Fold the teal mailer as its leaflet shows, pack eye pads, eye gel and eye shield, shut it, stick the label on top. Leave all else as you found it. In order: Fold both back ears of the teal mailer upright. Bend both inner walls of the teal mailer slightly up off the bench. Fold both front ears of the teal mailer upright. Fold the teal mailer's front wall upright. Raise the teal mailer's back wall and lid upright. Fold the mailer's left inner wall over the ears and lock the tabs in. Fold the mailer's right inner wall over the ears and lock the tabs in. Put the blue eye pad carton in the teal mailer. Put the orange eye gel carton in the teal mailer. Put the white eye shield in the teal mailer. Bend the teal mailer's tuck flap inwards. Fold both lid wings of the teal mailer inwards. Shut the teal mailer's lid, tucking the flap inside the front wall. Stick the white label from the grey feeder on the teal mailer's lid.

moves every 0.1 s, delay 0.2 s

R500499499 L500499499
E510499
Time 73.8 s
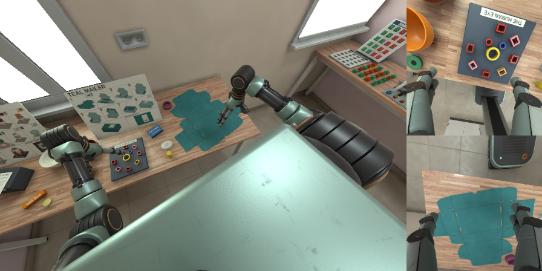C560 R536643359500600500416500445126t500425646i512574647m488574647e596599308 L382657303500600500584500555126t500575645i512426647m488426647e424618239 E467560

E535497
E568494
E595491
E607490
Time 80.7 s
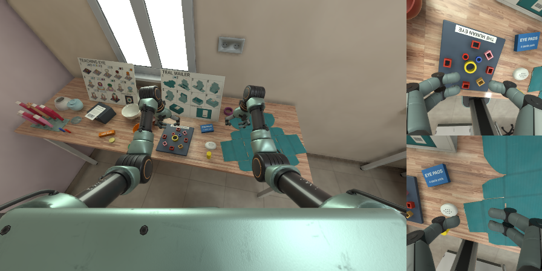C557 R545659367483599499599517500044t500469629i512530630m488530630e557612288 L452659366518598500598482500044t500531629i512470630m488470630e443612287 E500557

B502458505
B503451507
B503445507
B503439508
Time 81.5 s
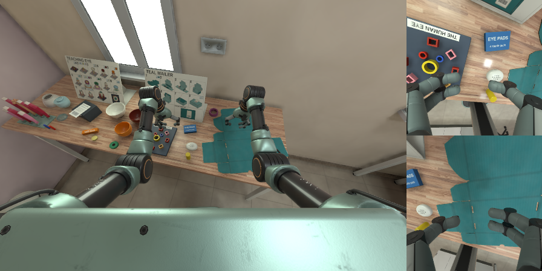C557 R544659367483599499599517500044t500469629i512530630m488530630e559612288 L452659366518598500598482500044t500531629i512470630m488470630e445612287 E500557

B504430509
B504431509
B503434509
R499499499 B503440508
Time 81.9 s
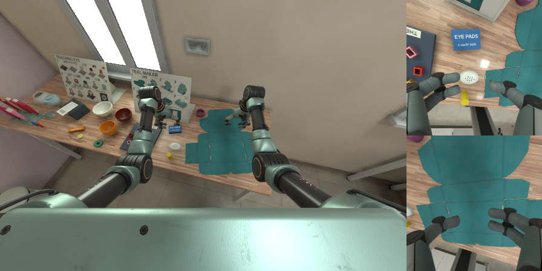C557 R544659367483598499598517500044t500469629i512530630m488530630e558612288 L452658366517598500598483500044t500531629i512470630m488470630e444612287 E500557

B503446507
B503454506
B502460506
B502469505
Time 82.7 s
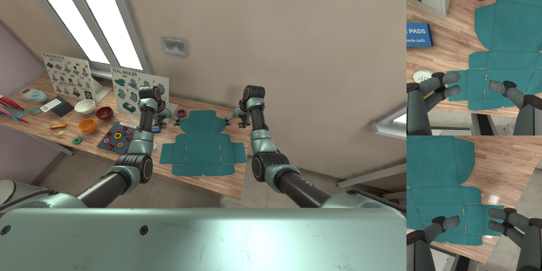C557 R543659367482598499598518500044t500469629i512530630m488530630e554612288 L451658366517599500599483500044t500531629i512470630m488470630e440612287 E500557

hold
hold
hold
hold
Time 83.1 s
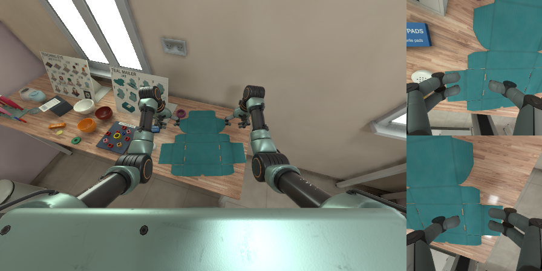C557 R544659367483599499599517500044t500469629i512530630m488530630e556612288 L452659366518598500598482500044t500531629i512470630m488470630e442612287 E500557

hold
hold
hold
R500501499 L500501499
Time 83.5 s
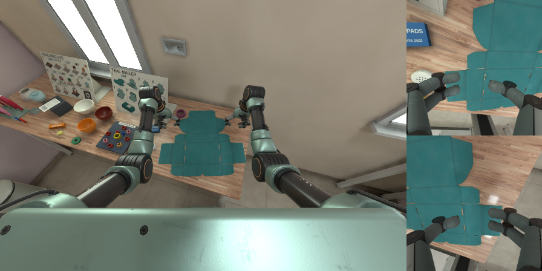C557 R544659367483598499598517500044t500469629i512530630m488530630e555612288 L452658366517598500598483500044t500531629i512470630m488470630e441612287 E500557

R500507499e500507502 L500507499e500507502
R500515499e500516502 L500515499e500516502
R500520499e500521502 L500520499e500521502
R500518499e500518502 L500518499e500518502
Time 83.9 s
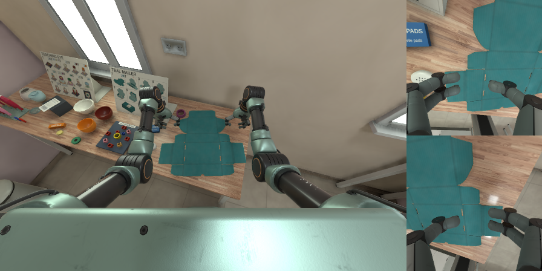C557 R544659367483599499599517500044t500469629i512530630m488530630e555613288 L452659366517598501598483500044t500531629i512470630m488470630e441614287 E500557

R500511499e500511502 L500511499e500511502
hold
hold
hold
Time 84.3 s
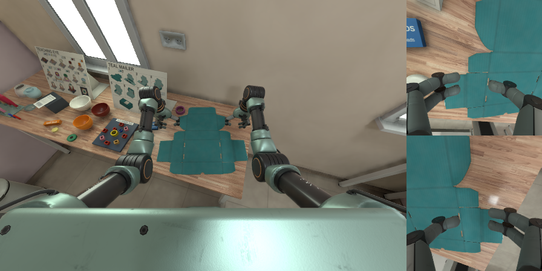C557 R544659367483598499599517500044t500469629i512530630m488530630e555612288 L452659366517598500598483500044t500531629i512470630m488470630e441612287 E500557

hold
hold
R498507499 L502507499
R496516499 L503517499
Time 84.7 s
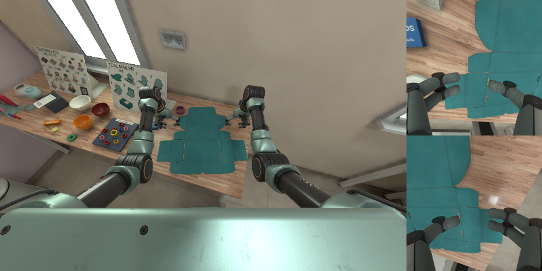C557 R544659367483599499599517500044t500469629i512530630m488530630e555611288 L452659366517598500598483500044t500531629i512470630m488470630e441612287 E500557

R493528499 L505528498
R491535499 L507535499
R491538499 L508538499500500500500
R491537499501499500500 L508537499
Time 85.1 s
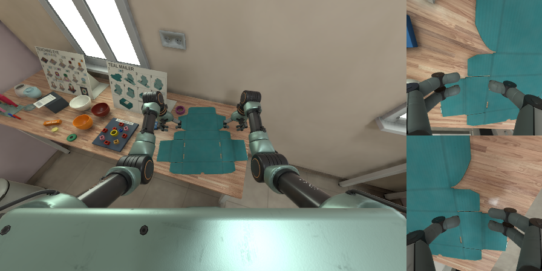C557 R541670367483599499599517500044t500469629i512530630m488530630e554612288 L454669366517598500598483500044t500531629i512470630m488470630e442613286 E500557

R494529499 L505529499
R496520499 L503521499
R498513499 L501513499
R499508499 L501509499
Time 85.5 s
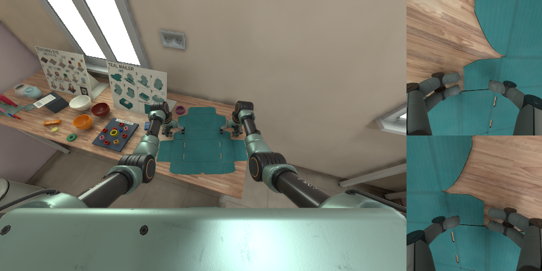C557 R539683367483599499598517501044t500469629i512530630m488530630e553611288 L456683366517598500598483500044t500531629i512470630m488470630e443612287 E500557

R500504499
Ri500501501m500501501 L501504499
Lm500499502
Rm500502502 Li500499502
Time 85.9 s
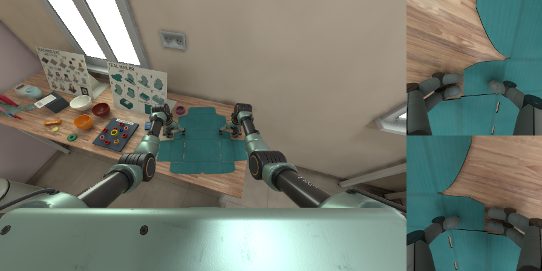C557 R539685368483599500599517501043t500469629i512529630m488529629e553610290 L456684367517599501599483501043t500531629i512471629m488471629e443611289 E500557

R499503499i500502502 Li500498502
R497501499 L504502499m500498503
R495499499 L506500499i500498503
R493499499i500502502m500502502 L508500499i500498502
R493500499 L508501498m500499502
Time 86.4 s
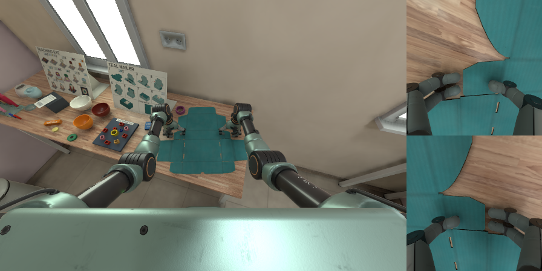C557 R538684368484599500599516501045t500468629i512530631m488530631e552610290 L457684367516599501599484501044t500531629i512470631m488470631e444611289 E500557

R495500498i500501501 L507501497
R497500498m500500501 L504500497i500500501
R497498498500500502500i500499500m500499500 L503499497499500498500
R498495498 L502496497i500502500m500502500
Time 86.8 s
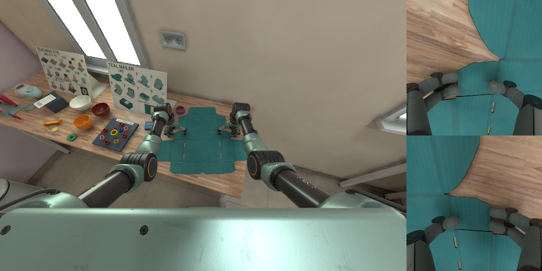C557 R536684368484599500599516501046t500468629i512532632m488532632e551610290 L459683367517599501599483500046t500531629i512468632m488468632e445611289 E500557

R498491498500500503500i500498499m500498499 L503492498500500497500
R497487498500500504500i500497499m500497499 L503488498500500496500i500503499m500503499
R496484498500500505500m500496499 L505484498500500495500i500504499
R493481498500500505500i500495499 L507481498500500495500i500505498m500504498
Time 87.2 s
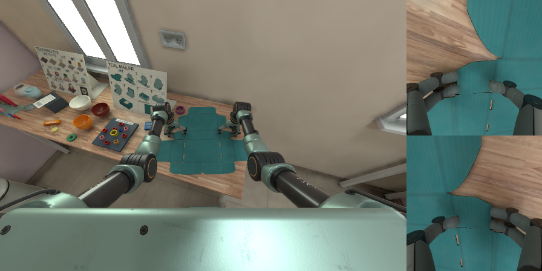C557 R536681367480598500598520501047t500469629i512533632m488533632e552611288 L459681367520598500598480501047t500531629i512467632m488467632e444612287 E500557

R490480498500500506500i500495498m500495498 L511480498500500494500m500505498
R487480498499500507500i500494498m500494498 L514480499500500493500i500506498m500506498
R484483498499500507500 L516483499500500493500i500506498m500506498
R486488498500500507500i500494499m500494499 L514487499500500493500i500507498m500506498
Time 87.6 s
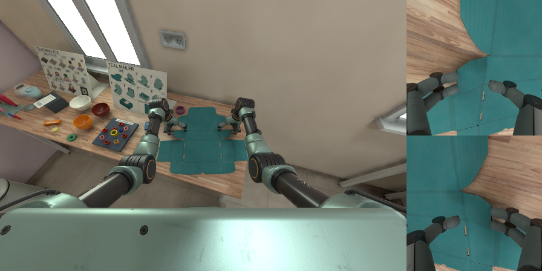C557 R533673368473596500596527501046t500469629i512532631m488532631e552612288 L462673367526596501596473501046t500531629i512467631m488467631e444613287 E500557

R502497498500500506500 L499496498500500493500m500506499
R520508499499500505500 L482507498499501494500
R524521499i500499500 L476521499i500502501m500501501
R517527499500500500500i500502501m500502501 L482527499500500501500i500498501m500497501
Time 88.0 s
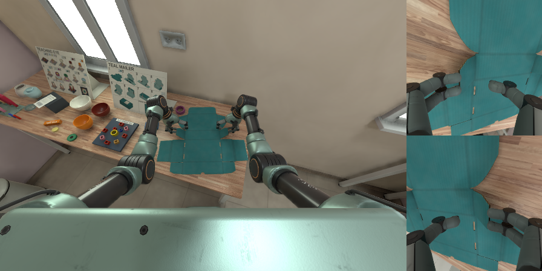C557 R534671367466594500594534500041t500469629i512527630m488527630e555612288 L461671367535594500594465501040t500531629i512474629m488473629e440613287 E500557

R508524498500499497500i500503501m500503501 L492523498501500503500i500496501
R502513499501500496500 L499513498501500504500m500497501
R495505499 L505506499
R491501498i500501500m500501500 L509501499
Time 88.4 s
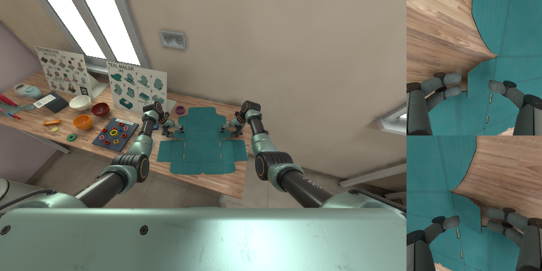C557 R538681367468595499595532501043t500469629i512529630m488529630e557611289 L457681366532595500595468501043t500531629i512471630m488471630e439612287 E500557

R492492499 L509492499
R494484499500500502500 L507484499500500498500
R491478498500500504500 L508479499500500497500
R488478498500500505500 L511477498500500495500
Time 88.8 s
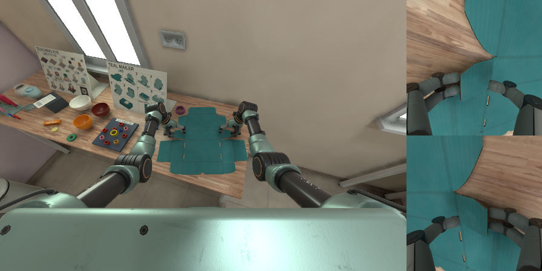C557 R535678367468595500595532501044t500469629i512530631m488530630e556611288 L460679366532595500595468501044t500531629i512470630m488470631e440612287 E500557

R484478499500500507500 L516477499500500492500
R481479499500500510500 L519479499500500489500
R478483499500500514500 L522483499500500486500
R476488498500499517500 L524488499500500484500
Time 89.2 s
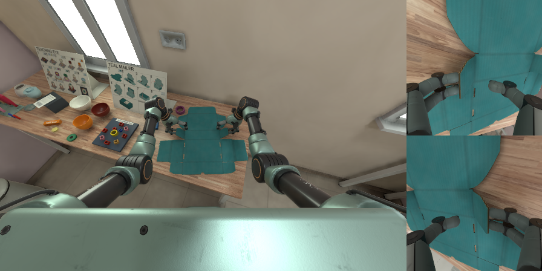C557 R529670367458591500591542501044t500469629i512530631m488530630e555612287 L466670367542591500591458501044t500531629i512470630m488470631e441613286 E500557

R475495498500499518500 L525496499500500483500
R475502499500501518500 L525502500500499482500i500501501
R475509500500504519500 L525508500501496481500
R476512500500508519500 L524511501501492481500
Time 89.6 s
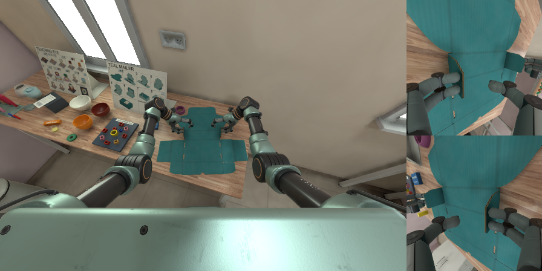C557 R518667367437578500578563501044t500469629i512530630m488530630e556612288 L477667367563578500578437501044t500531629i512470630m488470631e440612287 E500557

R478509501501509518500 L522509501501491482500
R481505501502510518500 L519505501502490482500
R489504501503510518500 L511505501503490482500
R497507500503509516500 L503507500503491484500
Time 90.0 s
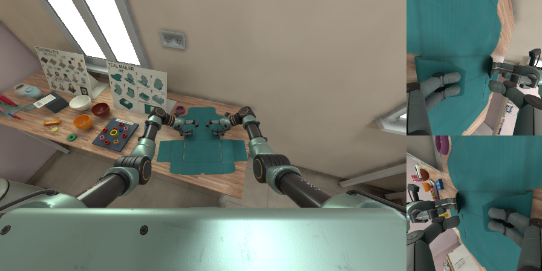C557 R508671368419558509558581493044t500469629i512530630m488530630e556613286 L487670368581558511558419508044t500531629i512471631m488470631e440614285 E500557

R501505500502506510500m500500501 L500505500502494490500
L500502499501498496500
R499501499500500501500 Li500499499
R500500499500499500500m500502501 L499500498500501500500
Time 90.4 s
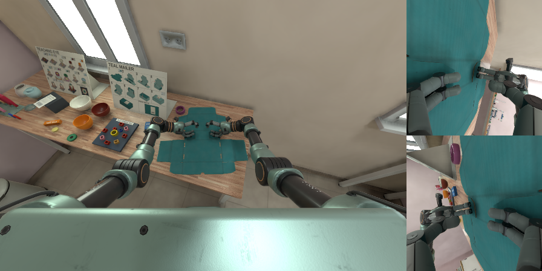C557 R507672370413545518544589491043t500468629i512529630m488528630e558614286 L488672369587545519544411510043t500531629i512471631m488472630e438615285 E500557

R508493497499496494500 L492494497499504506500i500498499
R516487495498492489500i500501501m500503501 L484488496498507511500i500498500m500498501
R517486496499492491500i500501500 L483486496499507509500i500499500m500498500
R516488497500494494500m500502500 L484488496500506506500m500498500
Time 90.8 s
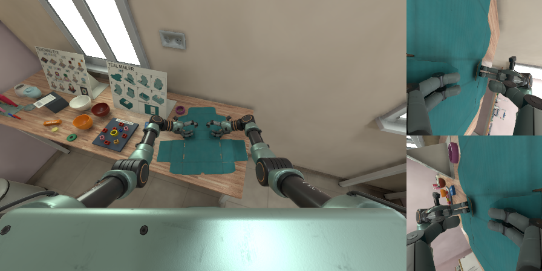C557 R510670368415552513551585492044t500468629i512530631m488530631e559614285 L484670368584552514551415509044t500531629i512470630m488471631e437615283 E500557

R520488498500493495500m500500499 L480488497500508505500m500499500
R527485497500490493500 L473485497499510507500
R533485494499492490500 L467485494499508510500
R537487490499495487500 L464487489499505513500m500501500
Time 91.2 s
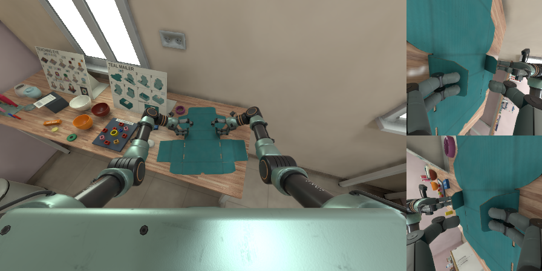C557 R520665367420560503560580498045t500468629i512530630m488530631e563612288 L475665367580560504560420503044t500531629i512470630m488469631e433613286 E500557

R537494483500498485500 L464493482500502515500
R536500478500499484500 L465500477500501516500
R532509474500500483500 L468509474500500517500
R530514474500500482500 L470515474499500518500
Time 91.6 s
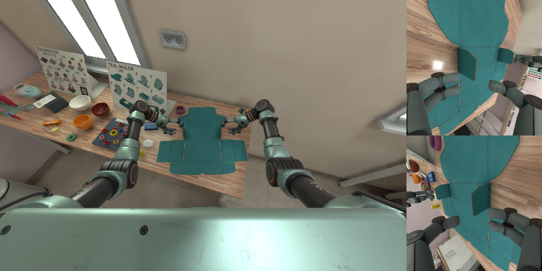C557 R535663361434575500575566501044t500468629i512530630m488530630e569616282 L460663360566575501575434500044t500531629i512470630m488470631e427616280 E500557

R529518473500500482500 L472518473499500517500
R529518473500500482500 L471518472500500517500
R529517473500500483500 L471517472500500518500
R527517473500500483500 L473517473500501518500
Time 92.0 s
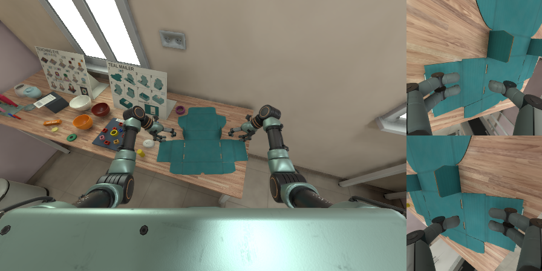C557 R549671350456590500590544501045t500468629i512530630m488530630e571622270 L446671349544590501590456501044t500531629i512470630m488470631e425622269 E500557

R522519477500500484500 L479518477500501516500
R514519483500499487500 L487519482500500513500
R506518490500499491500 L495518489499500509500
R501517494500500494500 L499517494499500506500
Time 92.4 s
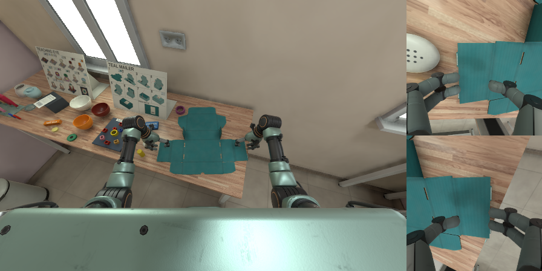C557 R558679341477597500597523501045t500469629i512530630m488530630e570626262 L437679340523597501597477501044t500531629i512470630m488470631e426626260 E500557

R499511497500500497500 L500512498500500503500
R499506499 L500506499
L500502499
Li500500501
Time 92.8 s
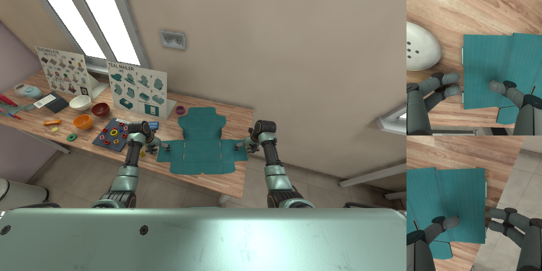C557 R559684340483598500598517501044t500468629i512530630m488530630e567626260 L436684339517599500599483501044t500531629i512470630m488471630e428626259 E500557

Ri500500501 Lm500499501
hold
Rm500500501 L501501499
R497500499 L504501498
R495500499 L507500498m500498501
R493500499i500500501 L509500498i500500501
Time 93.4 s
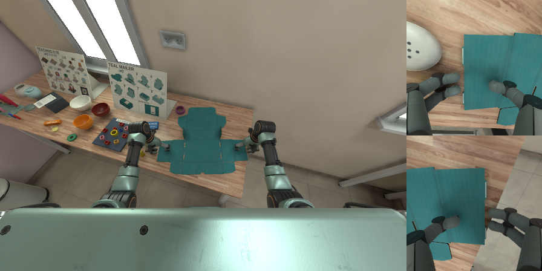C557 R559684340483599500599517501044t500468629i512530630m488530630e567626260 L436684339517599500599483501044t500531629i512470630m488471630e429627259 E500557

R493500499 L509500499
R494500499 L506500499
R496499499 L504500499
R497497499 L503498499500500498500m500502500
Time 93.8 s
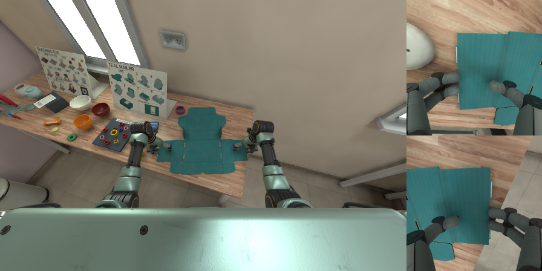C557 R557684340483599500599517501045t500468629i512531631m488531631e565627260 L439684339516599500599484501046t500531629i512468631m488468631e431627259 E500557

R498495499500500502500 L503495499i500503500
R498491499500500503500i500497499m500497499 L503491499500500497500i500504500m500503500
R497487499500500504500 L503487499500500496500i500505499
R495483499500500505500i500496499 L505483499500500495500m500504499
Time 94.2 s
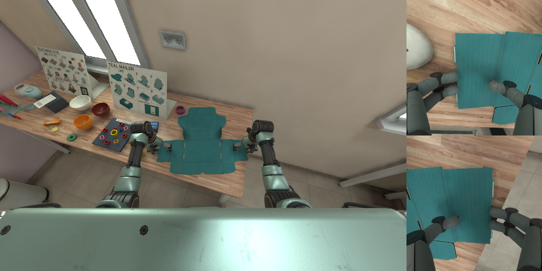C557 R557683340482598500598518501047t500468629i512532632m488532632e566627260 L439683338518598500598482501047t500531629i512467632m488467631e430627258 E500557

R492481499500500506500m500496499 L508481499500500494500i500506499m500505499
R489479499500500506500i500495498m500495498 L511479500500500493500i500507498
R486480499500500507500i500494498m500494498 L514480500500500493500m500507498
R483482500500500507500i500493498m500493498 L517482500500500493500i500508498
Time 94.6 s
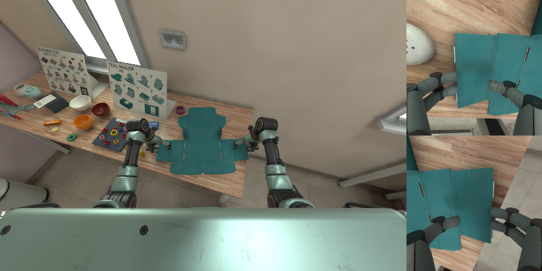C557 R555676340476597500597524501048t500469629i512533632m488533631e568626260 L441676338524597500597476501047t500531629i512467632m488467632e428626259 E500557

R481484500500500507500m500493499 L520484500500500492500i500509498m500507498
R479488500500499507500i500493499m500493499 L522487500500500493500m500507499
R482492500500499506500 L519492500500501494500
R501498500i500497501m500497501 L500499499
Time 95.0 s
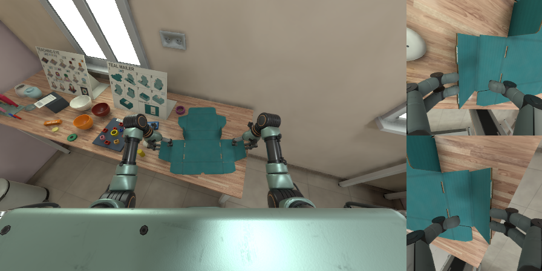C557 R549668340469595500595531501044t500469629i512529629m488530629e567626262 L446668339531595501595469502043t500531629i512471629m488471629e429626261 E500557

R521504498500500501500 L480504497500500499500i500501501m500500501
R524505487500500498500i500502501m500502501 L476505487500500502500i500497501m500497501
R513504474500500497500i500504501m500504501 L487504474500500503500i500495501m500496501
R498505463500500496500 L502506463500500504500m500496501
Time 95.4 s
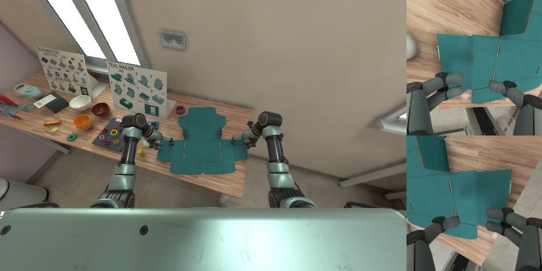C557 R552668339466594500594534501040t500469629i512526630m488526630e572626259 L444668337534594500594466501039t500531629i512475629m488475629e424626257 E500557

R487509457500500494500 L515508457500500506500
R477511457500500494500 L525510458500500506500
R473513461500500494500 L528513462500500506500
R476516475500500494500 L524517476500500506500
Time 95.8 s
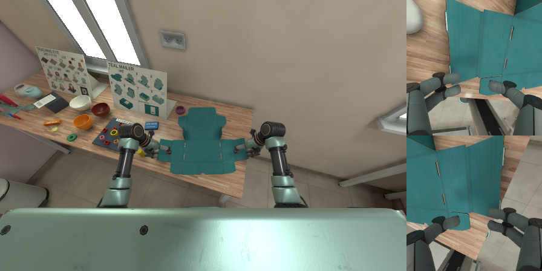C557 R550672324473596500596527501043t500469629i512529631m488529630e565630244 L446671323527596500596473501043t500531629i512471630m488471630e430630242 E500557

R480520488500500494500 L520520488499500505500
R486520496499500496500 L514520496499500504500
R491518499500500497500 L509518499500500503500
R495513499 L505513499
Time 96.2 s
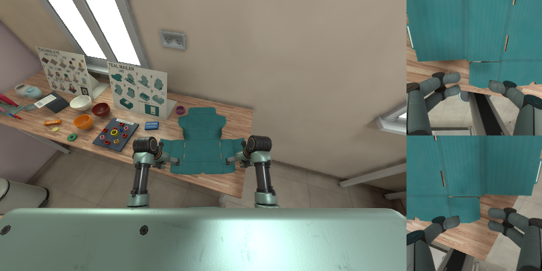C557 R541679315481598500598519501044t500469629i512529631m488529630e550630236 L455679314520598500598480501043t500531629i512471630m488470631e446630235 E500557

R498507499 L502507499
hold
R500500499
Ri500501500 Li500499501
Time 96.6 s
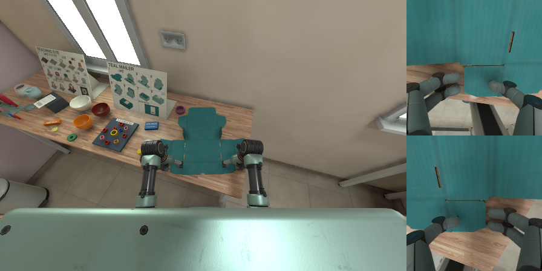C557 R539684315483599500598517501043t500469629i512529630m488529630e548630235 L457684314517598500598483501043t500531629i512471630m488471630e448630234 E500557

hold
L501500499m500499501
R498500499m500501501 L504500499
R497500499 L506501498i500498501m500499501
R495500499500500501500 L508501498500500499500
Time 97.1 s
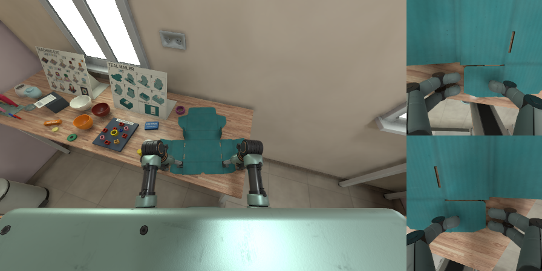C557 R539684315483599500599517501044t500468629i512530630m488529630e547630235 L458684314517599500598483501044t500531629i512470630m488470630e449630234 E500557

R494499499500500502500 L508500498500500498500
R495499499 L506500499
R496499499 L504500499
R497497499500500502500m500499500 L503498499500500498500i500502500
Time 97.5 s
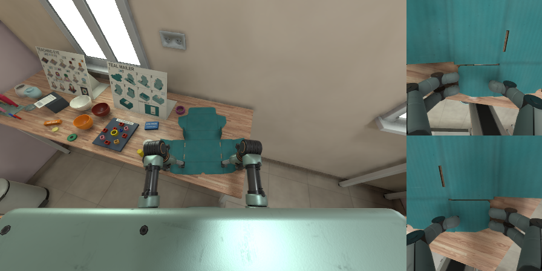C557 R537684315482598500598518501046t500468629i512531630m488531631e546630236 L460684314518598501598482501046t500531629i512468631m488468631e451630234 E500557

R498495499i500498500 L502495499m500502500
R498491499500500502500i500497500 L502492499500500498500i500503500m500503500
R497488499500500502500m500497499 L503488499500500498500i500504499m500504499
R496485499500500503500i500496499m500496499 L504484499500500496500i500505499
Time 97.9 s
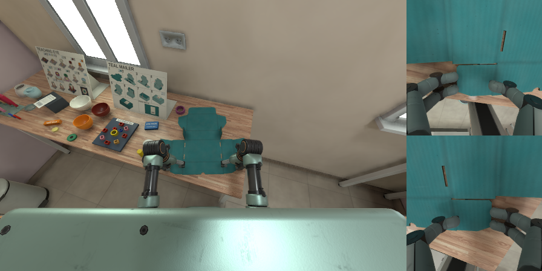C557 R537682314480598500598520501047t500468629i512533631m488533631e546630235 L460682313519598500598481501047t500531629i512467631m488467632e451630234 E500557

R494482500500500505500i500495499m500495499 L507481499500500495500m500505499
R490481500500500506500i500494499 L510481500500500494500i500506499m500506499
R487480500500500507500m500494499 L513481500500500493500i500507498m500506498
R485482499500500508500i500493498m500493498 L515483500500500492500m500507498
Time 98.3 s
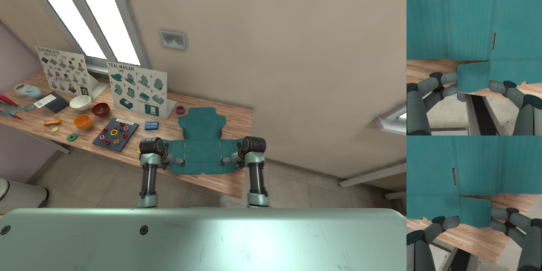C557 R535675315475597500597525501047t500469629i512533631m488533631e547630236 L462675314524597500597476501047t500531629i512467631m488467631e451630235 E500557

R487488500500500508500 L514487500500500491500i500508498m500507498
R502497500500500507500i500494499m500494499 L498496500500500493500m500506499
R519507500500500505500 L481507499500500495500m500504501
R523521500i500500501m500500501 L477520499500500498500i500500501m500500501
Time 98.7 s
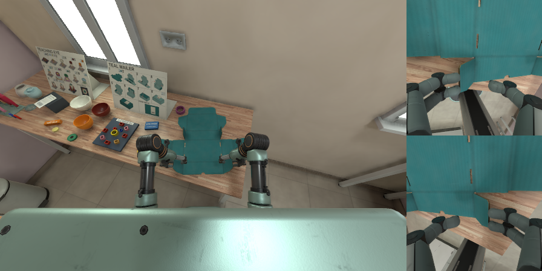C557 R532670315466594500594534501042t500469629i512527629m488528629e549630237 L465670314534594501594466501041t500531629i512473629m488473629e448630236 E500557

R517528499500500499500i500503501m500503501 L483528499500500501500i500496501m500497501
R509525498500500497500i500504501 L491525498500500503500m500496501
R502515499500500496500m500503501 L499515499500500504500i500497501
R495506500500500497500 L506506500
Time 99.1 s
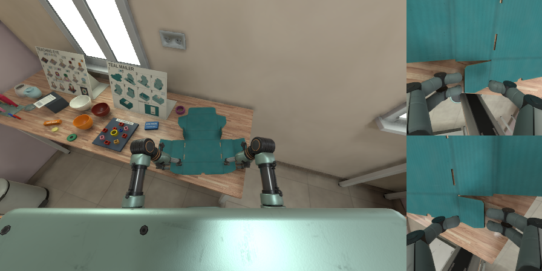C557 R540680314466594499594534501042t500469629i512528630m488528630e559630236 L457680313533594500594467502042t500531629i512472630m488472630e438630234 E500557

R491500500 L509501500
R492492499501500500500 L508493499
R493485499501500502500 L506485499500500498500
R492480499500500503500 L508479499501500496500
